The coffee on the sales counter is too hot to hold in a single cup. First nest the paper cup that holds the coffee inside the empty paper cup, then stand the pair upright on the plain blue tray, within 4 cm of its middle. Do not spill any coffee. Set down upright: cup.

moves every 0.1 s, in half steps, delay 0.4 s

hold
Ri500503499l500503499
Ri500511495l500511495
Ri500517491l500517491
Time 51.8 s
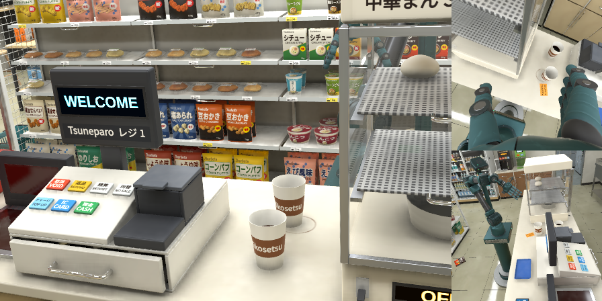C520 R576582609488572432402482498126t500424645i535574647m512574647r488574647l465574647

Ri500521487l500521487
Ri500517489l500517489
Ri500512492l500512492
Ri500508494l500508494
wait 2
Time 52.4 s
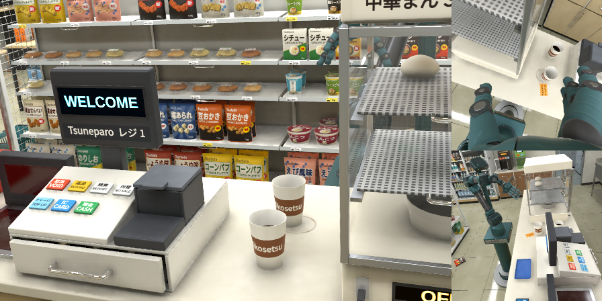C520 R576582609488572432402482498126t500424645i535592637m512574647r488574647l465592637

R490506498500502500500t500504500m500496500r500496500
R476514497500506498500t500507500m500493500r500493500
R457526491501514494500t500510500m500490500r500490500
R438538483500524492500t500511500m500490500r500490500
R432546473500530490500t500505500m500501500r500501500
R431544467501536488500t500508502i500498501m500494501r500494501l500498501
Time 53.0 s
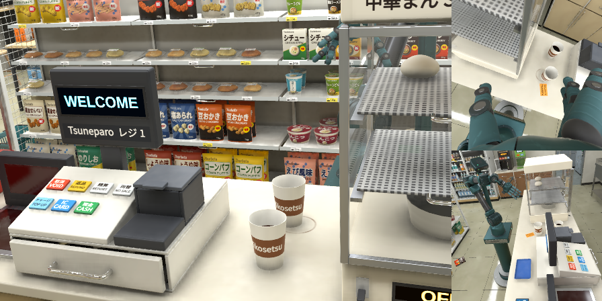C520 R575582609488572432402482499126t500425645i535602629m512573647r488573647l465602629

R437542460502538488500t500497499i500500499m500498499r500498499l500500499
R439542452502538488500t500501499i500501499m500497499r500497499l500501499
R441544443501538488500t500501498m500499499r500499499
R439546432501538488500t500503499
R437550419500530492500t500510501i500497503m500490501r500490501l500497503
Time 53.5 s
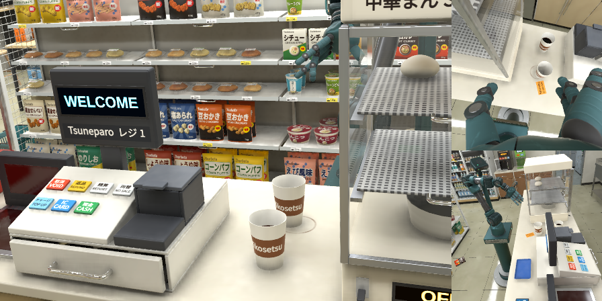C520 R561591604480574435402490518110t500435645i535602630m512564647r488564647l465602630

R439550412501516496500t500500499i500499500m500499500r500499500l500499500
R440550408t500503500i500499500m500498500r500498500l500499500
R442550406500502500500t500498500i500501499m500504500r500504500l500501499
R444554405t500499500m500503500r500503500
R446556405
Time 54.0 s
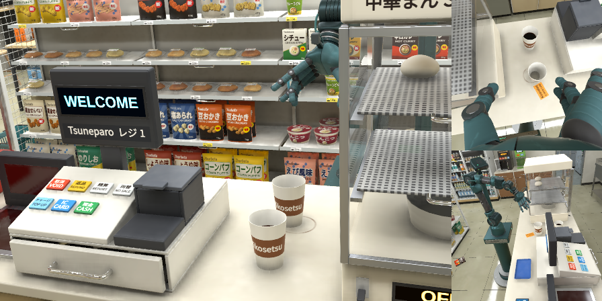C520 R545603589470577444412500547102t500438645i535603629m512558647r488558647l465603629

R448558407
R448560409
R451564414
R455568423
R464562437
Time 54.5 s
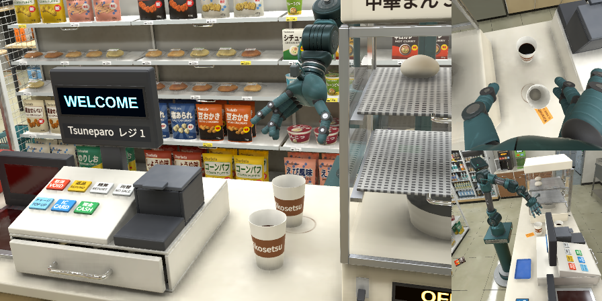C520 R531616565469578446413500549102t500439645i535603629m512559647r488559647l465603629

R475548456
R487528475
hold
R498502498
hold
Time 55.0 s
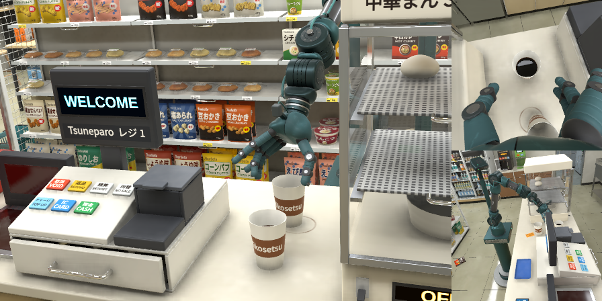C520 R519632545469578446413500549102t500439645i535603629m512559647r488559647l465603629

hold
R495512493t500505500m500498500r500498500
R491524484m500496500r500496500
R483542472
R479552463i500499501m500499500r500499500l500499501
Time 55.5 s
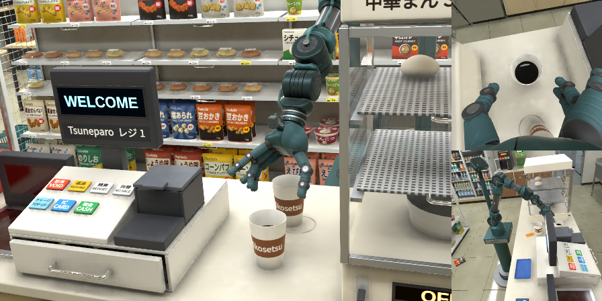C520 R517636542469578445413500549102t500439645i535603629m512559647r488559647l465603629

R478556461t500499500i500501500l500501500
R479548465t500502500m500497500r500497500
R485536474t500503500m500496500r500496500
R490526481t500504500
R494514491t500504500m500496500r500496500
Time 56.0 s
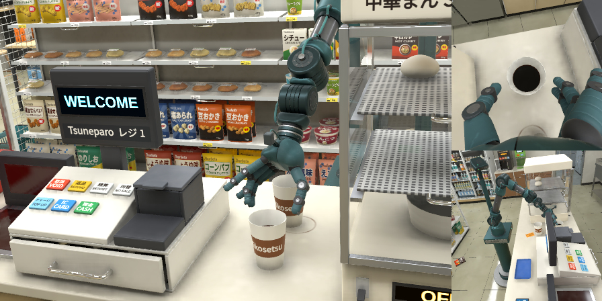C520 R513644536469578445413500549095t500443645i535602629m512556647r488556647l465602629

Rm500496500r500496500
Rm500496500r500496500
Rt500503500m500496500r500496500
Rt500503500m500496500r500496500
Rt500504500m500495500r500495500
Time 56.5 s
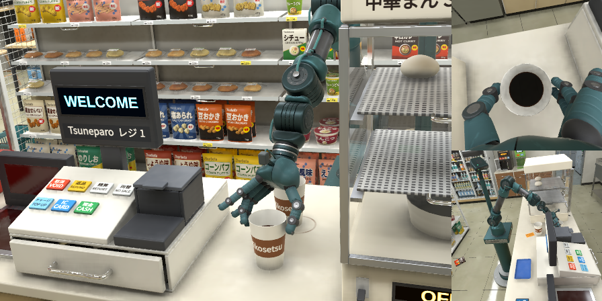C520 R510652531469578445413500549088t500445645i535602630m512551647r488551647l465602630

Rt500504500m500495500r500495500
Rt500504500m500495500r500495500
Rt500504500m500495500r500495500
Rt500499500m500495500r500501500
Rt500502500m500499500r500499500
Rt500506500i500498501m500497500r500496500l500498501
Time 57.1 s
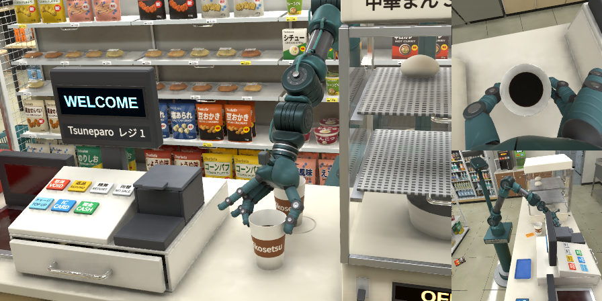C520 R510651531469578445413500549077t500449645i535602630m512544647r488544647l465602630

Rt500508500i500494505m500496500r500495500l500494505
Rt500507500i500492507l500492507
Rt500507500i500493505m500494500r500493500l500493505
R500498500i500495503m500494499r500493499l500495503
R500494500i500496503m500494499l500496503
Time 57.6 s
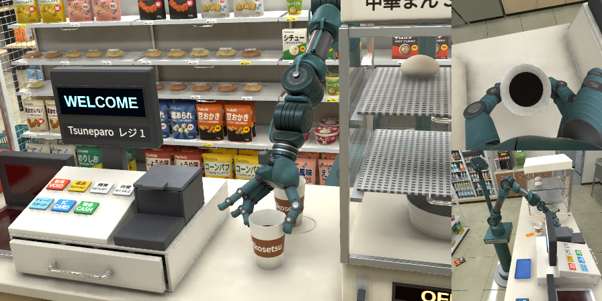C520 R510651531469578445413500549074t500451645i535600632m512542647r488544647l465600632

R500484500i500494504l500494504
R500472500
R502458500t500507500i500498501r500496500l500498501
R502442502t500508500i500499500m500495500r500495500l500499500
R504428509500502500500i500499500l500499500
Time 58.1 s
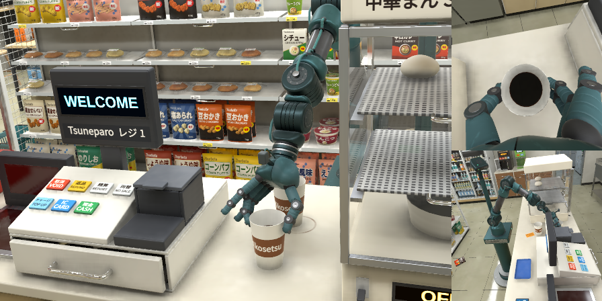C520 R510651531469578445413500549071t500452645i535591639m512540647r488542647l465590639

R506422518i500497502r500494500l500497502
R510422529500502500500i500495502l500495502
R513424544500502500500
R518432559500504500500
R526442573500504500500i500497501l500497501
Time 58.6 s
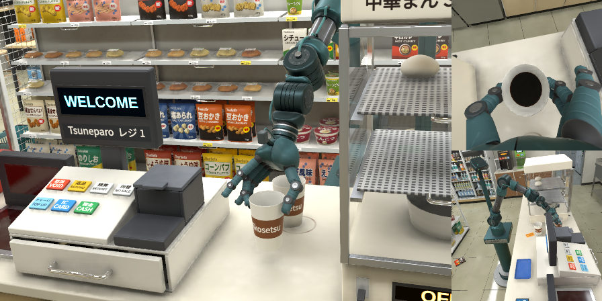C520 R511638532468578445413500550069t500453645i535585642m512539646r488541647l465585642

R527460583500504500500
R531470594500504500500
R533482597500504500500
R533490595500504500500t500507499i500499501m500495499r500494499l500499501
R531496586502504498500
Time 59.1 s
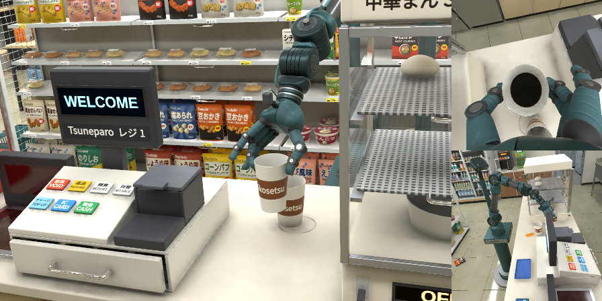C520 R515623543467577446415500552067t500454645i535580644m512538647r488540647l465580644

R527498577
R520500559502502500500
R515500546500502500500
R510500531
R506498520
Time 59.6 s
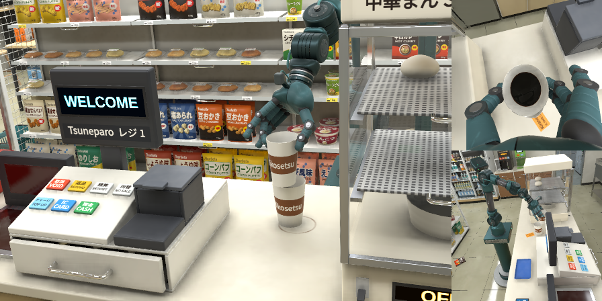C520 R523618568465577447417500555066t500454644i535578645m512538646r488539647l465578645

R503498513
hold
hold
hold
hold
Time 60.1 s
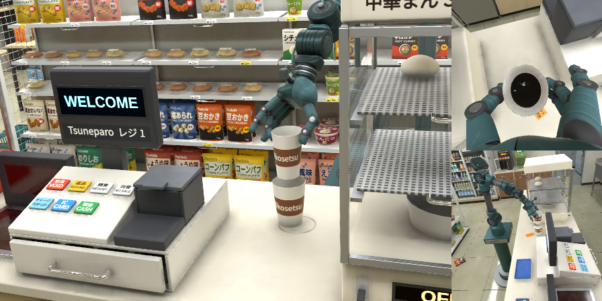C520 R527618578465577447417500556065t500455644i535578645m512537646r488539647l465578645

hold
hold
hold
hold
hold
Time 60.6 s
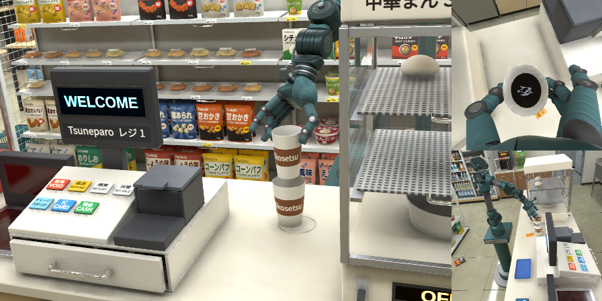C520 R527618578465577448417500556065t500455644i535578645m512537646r488539646l465578645

hold
R500508500
R500518500500500502500
R500528500
R502532500
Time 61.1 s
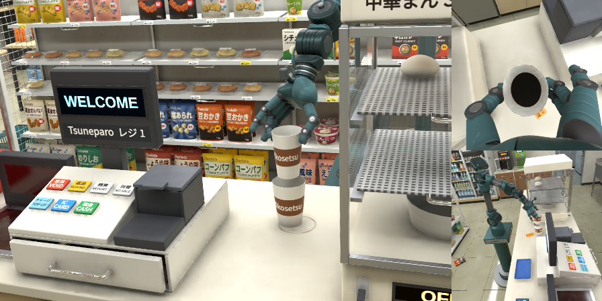C520 R527618578465577448417500556065t500455644i535578645m512537646r488539646l465578645

R500542502
R500550500
R500560500
R500560500
R500550502
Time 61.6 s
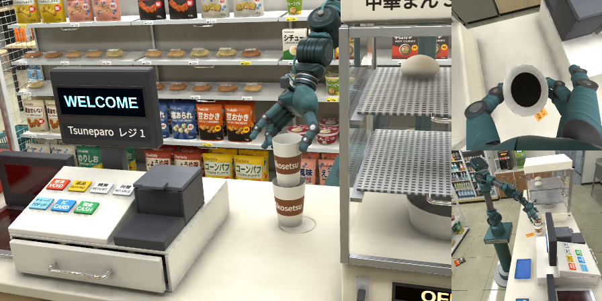C520 R527624578464577447417499556065t500455644i535578645m512537646r488539646l465578645

R500538502
R500528500
R502522500
R502512500
hold
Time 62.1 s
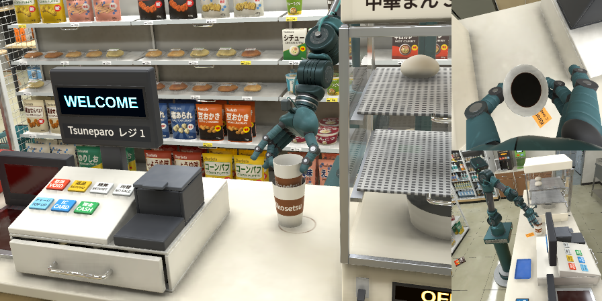C520 R526637578464577447417499556065t500455644i535578645m512537646r488539646l465578645

hold
hold
R500500500t500503500m500498500r500497500
Rt500501500m500500501r500500501
Rt500499500m500501500r500501500
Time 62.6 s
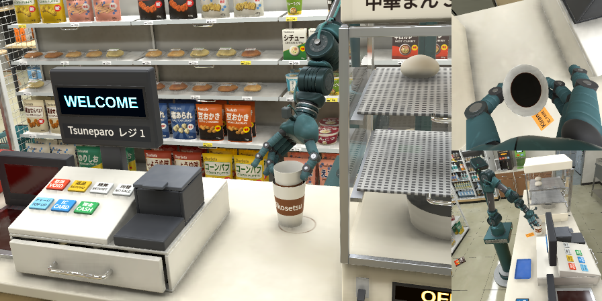C520 R527642578464577447417499556065t500455644i535578645m512537646r488539646l465578645

R500500500t500499500
Rt500499500m500500499r500500499
Rt500499500m500501500r500501500
Rt500495500i500502499m500505500r500505500l500502499
Rt500491500i500513493m500512500r500510500l500513493
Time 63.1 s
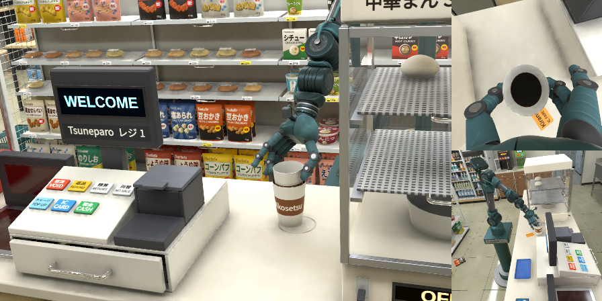C520 R527642578464577447417499556068t500454644i535578645m512539647r488541647l465578645

Rt500486500i500514492m500516500r500513500l500514492
Rt500490500i500514492m500511500r500510500l500514492
Rt500495500i500513491r500505500l500513491
Rt500500499i500511492l500511492
Rt500502500
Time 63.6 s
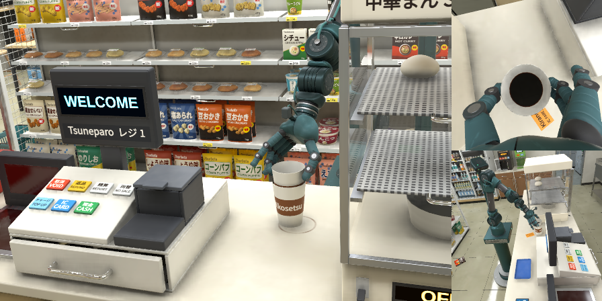C520 R527642578464577447417499556081t500448644i535584642m512547647r488548647l465584642

Ri500504496l500504496
Ri500503497l500503497
Ri500504497l500504497
Ri500503498l500503498
Ri500503497l500503497
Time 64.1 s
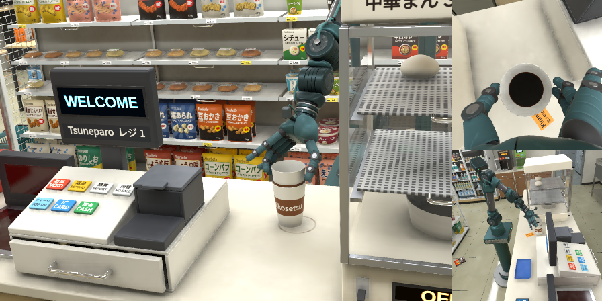C520 R527642578464577447417499556094t500443644i535600632m512555647r488555647l465600632

hold
R500502500500500498500
R500508500508500493500i500503497l500503497
R500516500517500489500
R500520500524500485500
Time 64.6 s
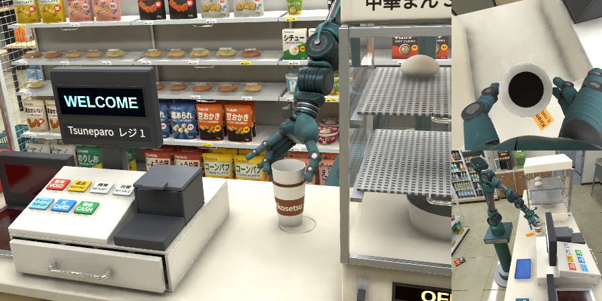C520 R527642578464577447417499556094t500443644i535602630m512555647r488555647l465602630

R500520500528500481500
R498520500529500480500
R498518498529500480500t500502500i500503497m500498500r500499500l500503497
R496520497526500481500t500505500m500495500r500496500
R499520496524500485500m500495500
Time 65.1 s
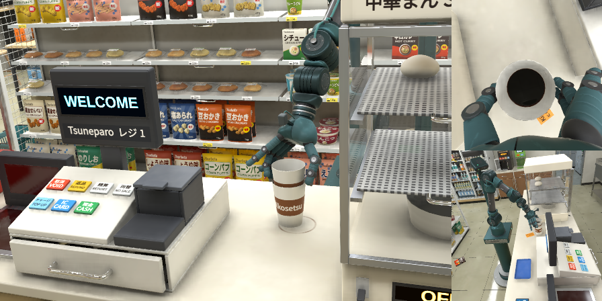C520 R527645578471585457417500556094t500443644i535600632m512555647r488555647l465600632

R498514498514500491500m500495500r500496500
Rt500503500i500503497m500495500r500496500l500503497
Rm500495500r500496500
R500500500t500503500m500495500r500495500
Rt500503500m500495500r500495500
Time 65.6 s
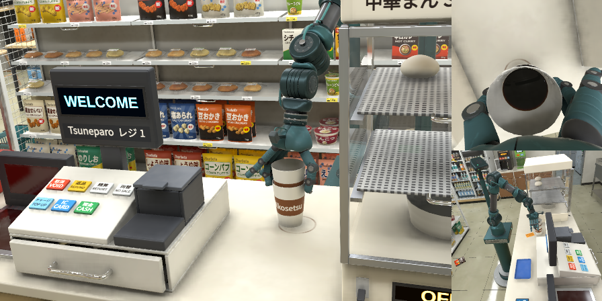C520 R527650578485596478417500556088t500446644i535600632m512551646r488552647l465600632

Rt500504500m500495500r500495500
Rt500501500m500495500r500495500
Rt500499500m500495500r500495500
Rm500499500r500495500
Rr500495500
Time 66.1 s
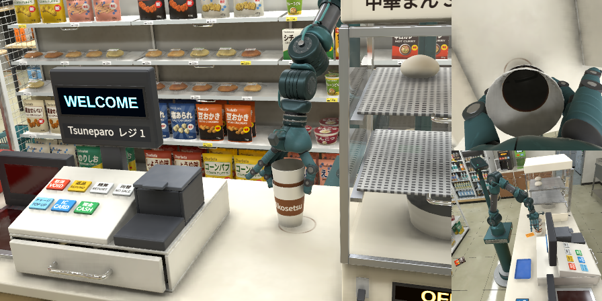C520 R527651578486597479417500556079t500448644i535599632m512544646r488546647l465599632

Rm500501500r500499500
Rt500506500i500503497m500497500r500498500l500503497
Rt500510500i500500499m500494500r500496500l500500499
Rt500512500i500497503m500492500r500493499l500497503
Ri500495504l500495504
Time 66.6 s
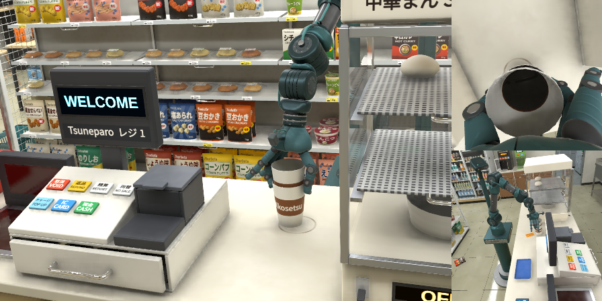C520 R527651578486597478417500556076t500448644i535599632m512542647r488541647l465599632

R500498500t500510500i500495504m500491499r500492499l500495504
R500494500i500495504l500495504
R500488500t500510500i500496503l500496503
R500478502
R496470507
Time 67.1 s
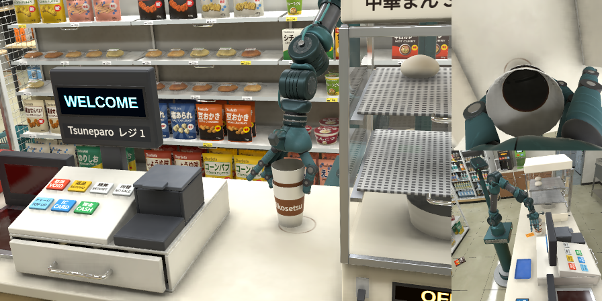C520 R527651578486597479417500556073t500450644i535595635m512542647r488540647l465595635

R493462515
R489458522500502500500
R485458534500504500500
R476462546500508500500i500499501l500499501
R469468559500510500500
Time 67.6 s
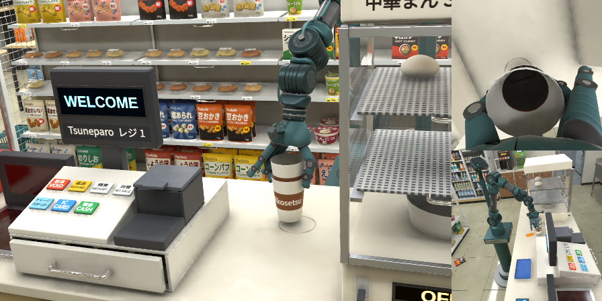C520 R526647579486597478417500556072t500450644i535590639m512541647r488540647l465590639

R458476571500512500500
R451484578502516500500
R441490584502520500500
R435494584502522500500
R426496580500522500500
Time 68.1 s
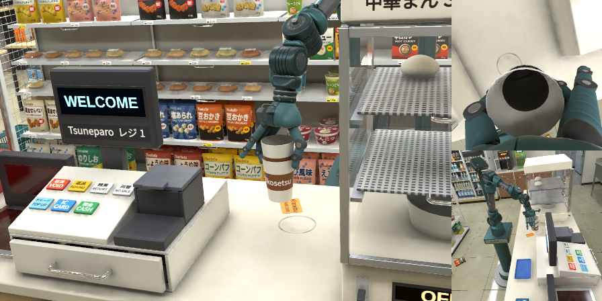C520 R521637590484597479421500561072t500450644i535589640m512541647r488540647l465589640

R419496575500524500500
R414496568500524500500
R407494562502526502500
R403494555502526502500
R399494550502526500500
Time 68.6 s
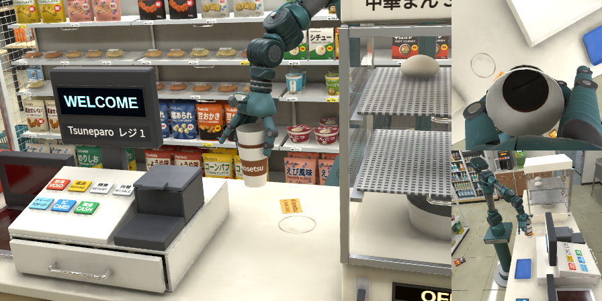C520 R504635610481597482432501574072t500450644i535589640m512541647r488540647l465589640

R396494548500526500500
R397494542500526502500
R398494540500524502500
R396496539502524500500
R398500540502522500500
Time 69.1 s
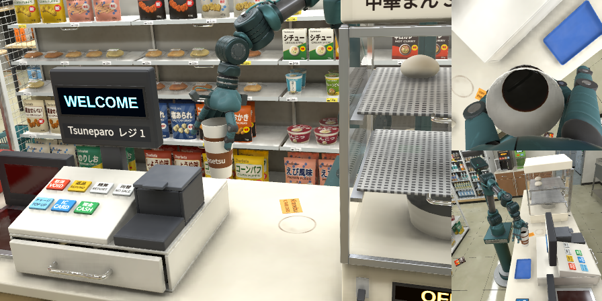C520 R480634625478597487450500587072t500450644i535589640m512541647r488540647l465589640

R403506535500520502500
R411512532500516502500
R422518529500512502500
R434522523500508500500
R449524518500506502500
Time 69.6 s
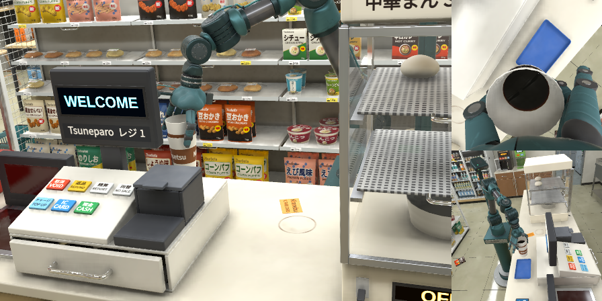C520 R455634636476597492469500595072t500450644i535589640m512541647r488540647l465589640

R465526511
R478524508502502502500
R489520506
R496514501500502500500
R500506502
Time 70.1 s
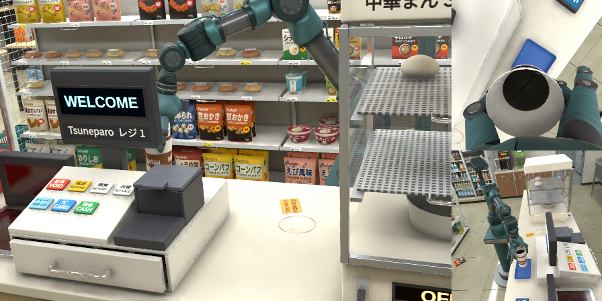C520 R438639642475597494477500597072t500450644i535589640m512541647r488540647l465589640

R500502500
hold
hold
hold
R500506500
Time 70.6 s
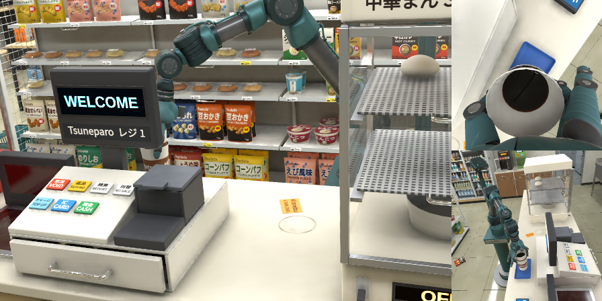C520 R435643643475597494478500598072t500450644i535589640m512541647r488540647l465589640

R500516500
R500524500
R500524500
R500522500
R500518500
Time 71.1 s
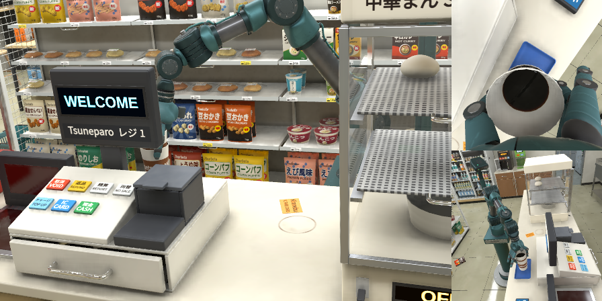C520 R435645643475597494478500598072t500450644i535589640m512541647r488540647l465589640

hold
R500502500
hold
hold
R500504500t500505500m500496500r500496500
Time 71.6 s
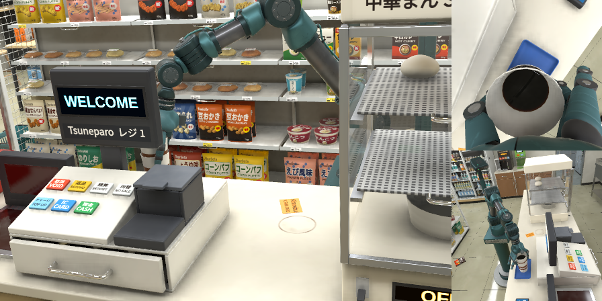C520 R435650643475597494478500598072t500450644i535589640m512541647r488540647l465589640

Rt500500501m500500501r500500501
Rt500499500m500501500r500501500
Rt500499500
R500502500t500499500m500501500r500501500
Rt500499500m500501500r500501500
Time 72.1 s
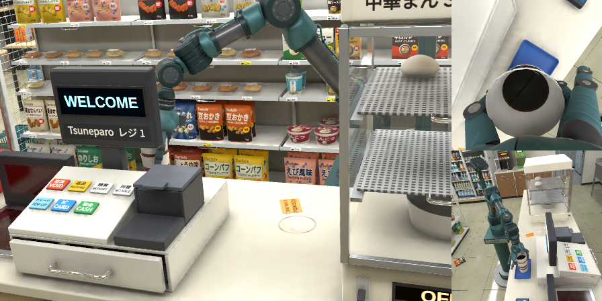C520 R435650643475597494478500598073t500450644i535589640m512542647r488540647l465589640

Rt500495500i500501499m500505500r500505500l500501499
Rt500491500i500507495m500510500r500511500l500507495
Rt500488499i500510492m500511500r500512500l500510492
Rt500489499
Rt500491499i500507494l500507494
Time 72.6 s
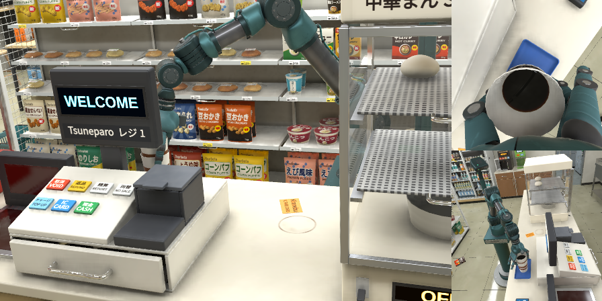C520 R435650643475597494478500598076t500448644i535589640m512544647r488542647l465589640

Rt500498500i500508493l500508493
Rt500502501
hold
R504494501t500499501m500504500r500504500
R512486502499500504500t500494500i500504496m500507500r500507500l500504496
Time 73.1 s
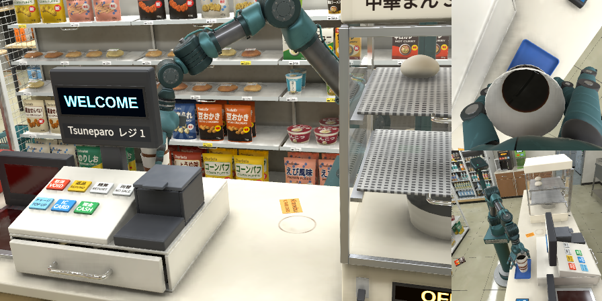C520 R435650643475597494478500598100t500437644i535596635m512555647r488554647l465596635

R525472505498500510500t500491500m500510500r500510500
R539458510497500516500m500511500r500511500
R549442512495500522500t500490500i500502498m500511500r500512500l500502498
R554432513494500527500t500493500m500509499r500510499
R559426512493500531500t500494500m500505500
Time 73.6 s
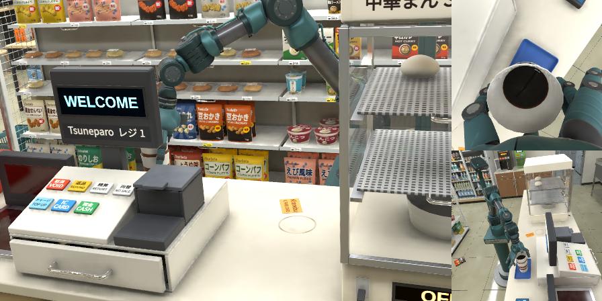C520 R437648643473596494478500598106t500436645i535600631m512559647r488559647l465600631

R559424512493500535500r500502500
R553426511491500531500m500501500
R549430510492500527500
R541440511496500520500
R529458506497500514500
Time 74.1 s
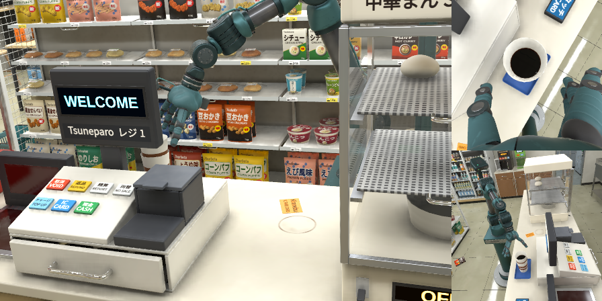C520 R449633646452587490478500598126t500425645i535599632m512574646r488574646l465599632

R516476503
R508490502500500502500
hold
hold
hold
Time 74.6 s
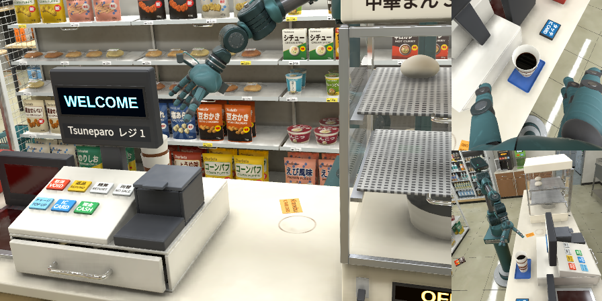C520 R459618648436576486478500598126t500423645i535599632m512574647r488574647l465599632

hold
hold
hold
hold
hold
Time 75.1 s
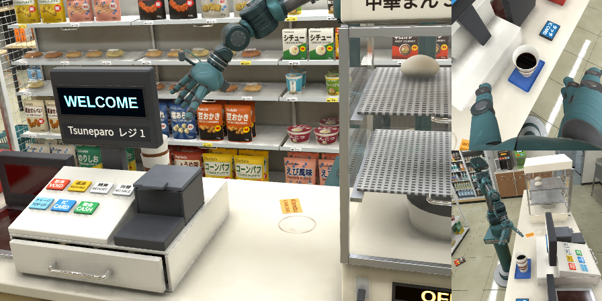C520 R460617648436576486478500598126t500423645i535599632m512574647r488574647l465599632

hold
hold
hold
hold
hold
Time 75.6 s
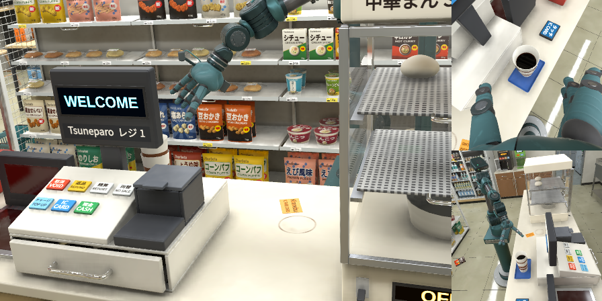C520 R460617648436576486478500598126t500423645i535599632m512574647r488574647l465599632

hold
hold
hold
hold
hold
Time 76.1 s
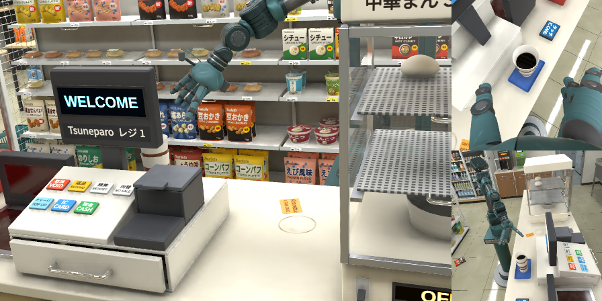C520 R460617648436576486478500598126t500423645i535599632m512574647r488574647l465599632

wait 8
Ri500504496
Rl500504496
Ri500503497
hold
Ri500502498
done
